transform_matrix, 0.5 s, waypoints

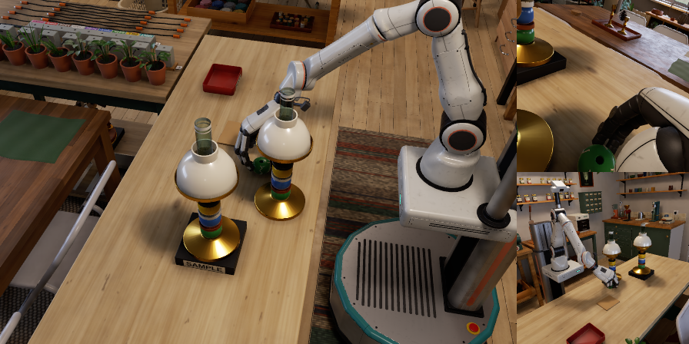R 621 70 29, -12 30 -95, 94 33 -1, 47, tips 22 31 177, 33 99 178, 9 98 178, -14 58 82, -31 58 74. Base. Camera 459 1119 1052, 11 -70 -71, -98 -18 2
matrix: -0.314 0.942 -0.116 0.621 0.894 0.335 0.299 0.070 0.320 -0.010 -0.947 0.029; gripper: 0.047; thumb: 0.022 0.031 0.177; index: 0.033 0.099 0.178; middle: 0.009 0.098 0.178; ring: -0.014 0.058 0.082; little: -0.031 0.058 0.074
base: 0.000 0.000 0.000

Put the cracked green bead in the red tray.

matrix: -0.215 0.973 -0.082 0.642 0.923 0.230 0.308 0.032 0.319 -0.009 -0.948 0.075; gripper: 0.032; thumb: 0.022 0.045 0.174; index: 0.032 0.092 0.177; middle: 0.009 0.090 0.175; ring: -0.014 0.060 0.080; little: -0.030 0.059 0.073
